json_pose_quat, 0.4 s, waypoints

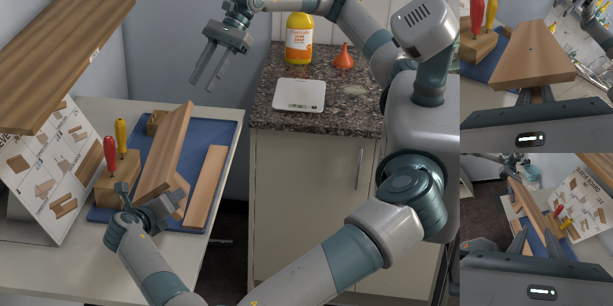R 596 -222 311, 36 62 -69, 89 -46 5, 45. L 597 51 147, -15 -94 -32, -76 -10 64, 18. Base. Camera 201 1258 1136, 17 -81 -56, -98 -21 0
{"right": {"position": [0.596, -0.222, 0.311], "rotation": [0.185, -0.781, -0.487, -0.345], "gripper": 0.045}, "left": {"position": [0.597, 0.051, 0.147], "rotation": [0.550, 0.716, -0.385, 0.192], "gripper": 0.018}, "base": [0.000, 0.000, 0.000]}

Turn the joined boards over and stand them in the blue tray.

{"right": {"position": [0.582, -0.198, 0.290], "rotation": [0.127, -0.624, -0.635, -0.436]}, "left": {"position": [0.592, 0.024, 0.171], "rotation": [0.652, 0.721, -0.229, 0.050], "gripper": 0.000}}
